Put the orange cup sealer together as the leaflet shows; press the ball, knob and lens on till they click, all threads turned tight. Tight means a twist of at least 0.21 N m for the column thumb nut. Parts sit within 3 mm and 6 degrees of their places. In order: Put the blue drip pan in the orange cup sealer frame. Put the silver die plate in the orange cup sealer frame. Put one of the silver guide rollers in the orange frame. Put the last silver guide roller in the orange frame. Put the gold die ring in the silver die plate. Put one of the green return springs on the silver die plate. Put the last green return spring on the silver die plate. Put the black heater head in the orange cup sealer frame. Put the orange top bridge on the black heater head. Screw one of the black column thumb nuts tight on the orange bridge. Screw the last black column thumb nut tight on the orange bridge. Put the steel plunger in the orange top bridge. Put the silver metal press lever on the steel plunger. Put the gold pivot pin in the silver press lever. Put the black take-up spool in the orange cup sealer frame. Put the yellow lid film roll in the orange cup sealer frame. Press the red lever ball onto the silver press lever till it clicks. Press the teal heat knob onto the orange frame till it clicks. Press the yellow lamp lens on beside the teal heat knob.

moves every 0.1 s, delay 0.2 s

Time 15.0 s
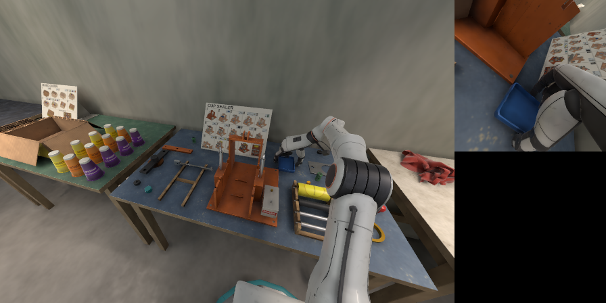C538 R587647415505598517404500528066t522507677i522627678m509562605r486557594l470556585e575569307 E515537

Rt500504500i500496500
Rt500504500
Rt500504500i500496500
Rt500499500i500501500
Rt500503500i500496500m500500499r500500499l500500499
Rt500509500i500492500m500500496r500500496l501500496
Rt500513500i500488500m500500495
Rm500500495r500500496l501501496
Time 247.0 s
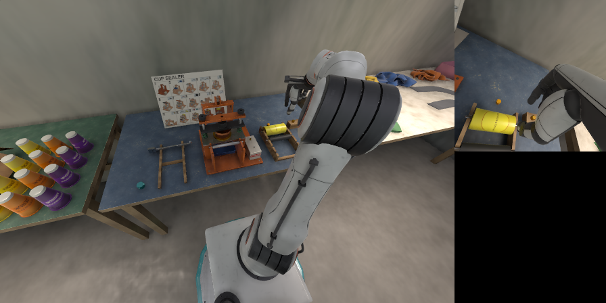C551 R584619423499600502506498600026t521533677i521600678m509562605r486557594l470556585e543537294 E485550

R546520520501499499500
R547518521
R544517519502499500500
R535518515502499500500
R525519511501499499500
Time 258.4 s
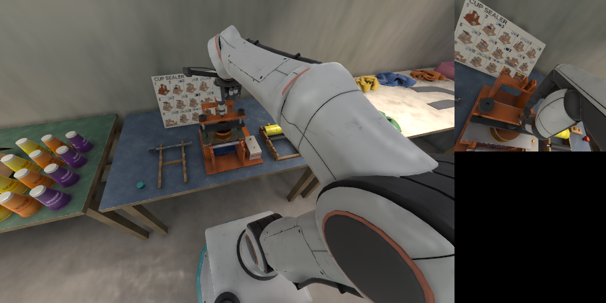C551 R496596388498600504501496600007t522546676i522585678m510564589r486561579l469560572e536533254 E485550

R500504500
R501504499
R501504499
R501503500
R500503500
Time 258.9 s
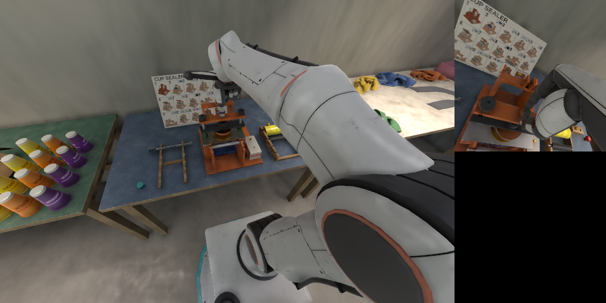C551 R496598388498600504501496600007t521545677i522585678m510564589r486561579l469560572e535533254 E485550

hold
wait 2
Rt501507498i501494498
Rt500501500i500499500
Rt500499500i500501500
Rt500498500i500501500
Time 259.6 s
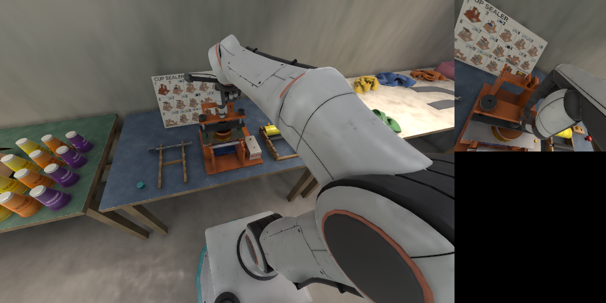C551 R496600388498600504502496600008t521545677i522585678m510564589r486561579l469560572e535533254 E485550

Rt500498500i500502500
Rt500498500i499502500
R501500500t500493500i499509500m500498504r500498505l501498504
Rt500494500m500496506l500498504
Rm499499510r500498509l501497508
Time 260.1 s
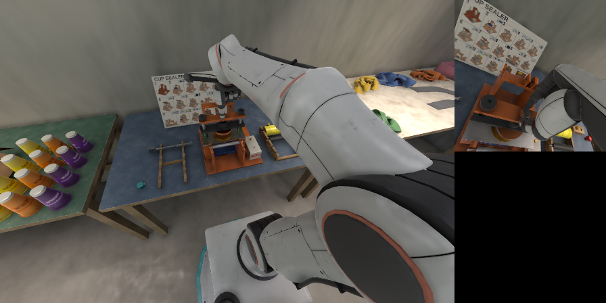C551 R496600388498600504502496600012t521542677i522588679m510564589r486561579l469560572e535533254 E485550

Rm499500507l500499505
Rr500500503l500501504
Ri500499499m500500503r500500503l500500502
R500496499m500500503r500500503l501500502
R500491499m500500503r500500503
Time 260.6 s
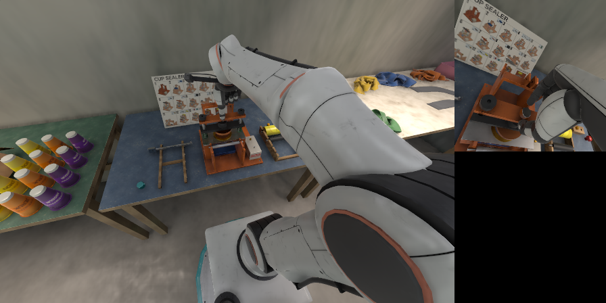C551 R496600388498600504502496600021t521537677i521597679m509561599r486558589l469557581e535533254 E485550

R501486500m500500503r500500503l501499502
R501483500m500501503r500499502
R497484499
R490487498l500499501
R483492498
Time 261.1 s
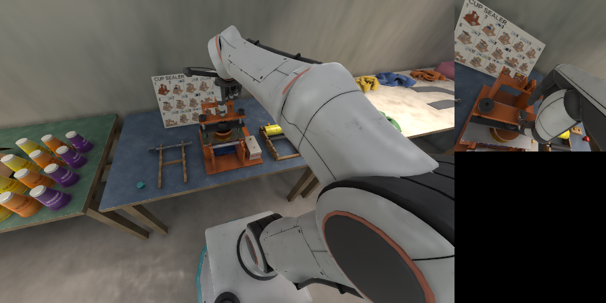C551 R496594388498600504502496600021t521536677i521597678m509561604r486557594l470556584e536533254 E485550

R479494497499499500500
R475495496
R471495496500499500500
R465497494500498500500
R459500494500497500500
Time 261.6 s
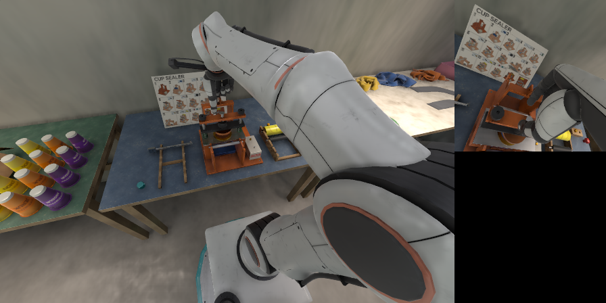C551 R486590386498600504501496600021t521536677i521597678m509561605r486557594l469555585e536532257 E485550

R455505494500497500500
R452512495500497500500
R453519495499496501500
R456524496499496501500
R459529498500495501500
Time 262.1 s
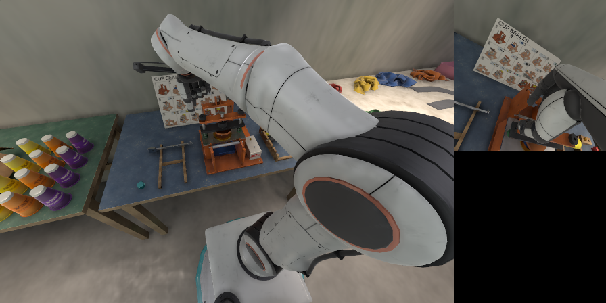C551 R460593383499600504496496600021t521536677i521597678m509561605r486557594l469555585e531531268 E485550

R462534500500495501500
R465537501500495501500
R467540502500495501500
R469541503500495501500
R470542505500496501500
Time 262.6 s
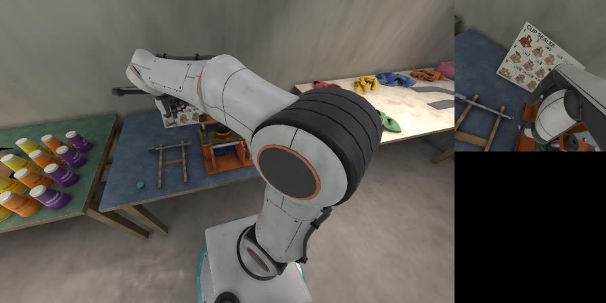C551 R440608382500600503488497599021t521536677i521597678m509561605r486557594l469555585e522532276 E485550

R471542506500496501500
R472541506500495501500
R475540506501495501500
R481538505501496501500
R488532503
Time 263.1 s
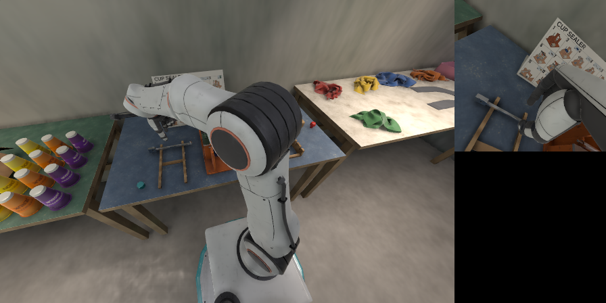C551 R423632385501600501479499598021t521536677i521597678m509561605r486557594l469555585e509537287 E485550

R496524502
R501514501
R503505500
R502501500
hold
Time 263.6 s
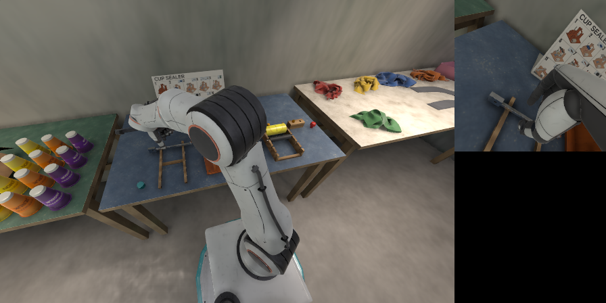C551 R417648387500600502476498597021t521536677i521597678m509561605r486557594l469555585e501541293 E485550

hold
R500504501t501506500i500495500
R499510502500499501500i500490500
R499515502t500505500
R499516502501500501500t500504500
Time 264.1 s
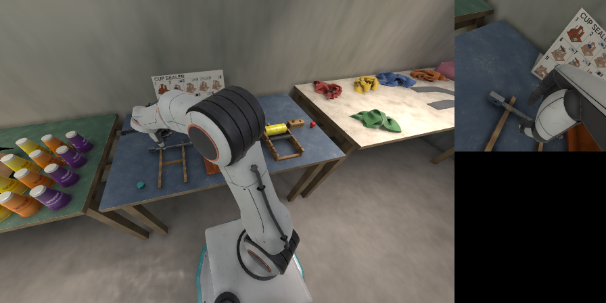C551 R416650387500600502476498597016t521540677i522594678m509561605r486557594l469555585e501541294 E485550

R499515502t499504500i500498500
R499512501t500502500i500498500
R500508500t500505498i501493498m500500498r500500498l501501498
R500505500t500501500i500500501m500500501r499500500l501500500
R500503500i500502501r500500501
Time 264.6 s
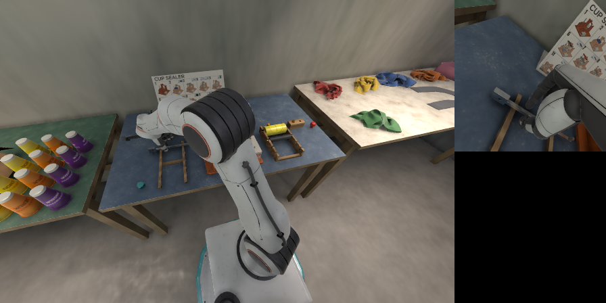C551 R415658388499600502475497597006t521546677i522585678m509562605r486557594l469555585e498544297 E485550

Rt500499501r500500501l500500501
hold
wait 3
R502498499
hold
hold
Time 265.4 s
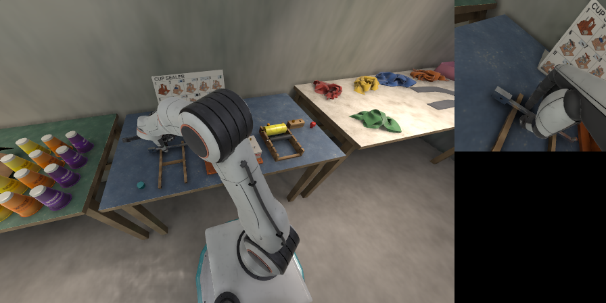C551 R415659388499600503475497597005t521547677i522586678m509562606r486557594l470555585e497544297 E485550

hold
Rt500504500i500496500
Rt500506500i500494500
Rt500506500i501494500
Rt500505500i501494500
Rt500505500i501494500
Rt500502499i500497499
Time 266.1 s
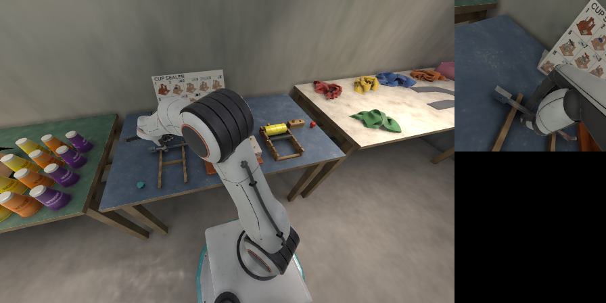C551 R415659388499600503475497597000t521552677i523580679m509562606r486557594l470555585e497544297 E485550

Rt501506497i501494497m500500498r500500498l500500498
Rt501510496i502490496m500499495r500500496l501500496
Rt501511496r500500496l501501496
R501495499t501510497m500500495r500500496l501501496
R501492499i501490496m500500495r500500496l501501496
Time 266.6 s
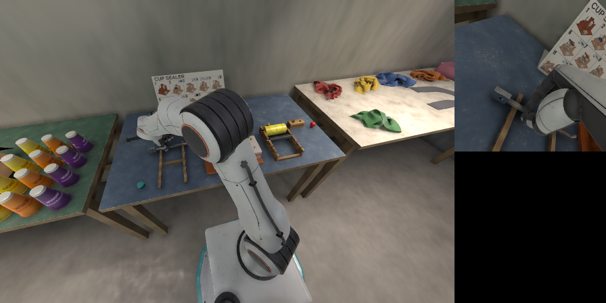C551 R415659388499600503475497597000t522554676i523578678m509561602r486557591l470556582e497544297 E485550

R501486499m500500495r500501496
R501479500500501500500m500500496r500501496l500501497
R501469501500504500500m500500496r500501496l500501497
R502461501500508500500m500500496r499501496l500501497
R504454503500513500500m500501496r499501497l500501497
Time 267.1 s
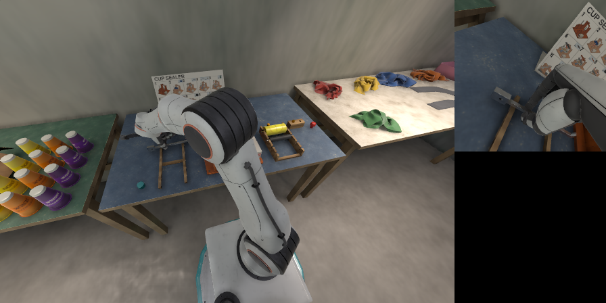C551 R415654388499600503476497597000t521554676i523578678m509561596r486557585l470557577e499543296 E485550

R506448506500517500500
R508447508500518499500m500502498r500502498l500501499
R509448509500517499500
R512449511499517499500
R515449512499518499500m500500499r499502499
